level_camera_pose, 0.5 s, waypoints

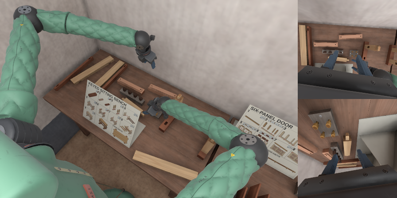R -17 1054 622, -48 81 34, -49 7 -87, 60. L -3 790 769, 18 96 20, 72 1 -70, 56. Base. Camera 1193, -1 83 55, 100 1 0
R496763405452581534451507413060 L499698442518596520572501430056 B500500500

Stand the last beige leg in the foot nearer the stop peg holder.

R480779416449574543435500424060 L499697442
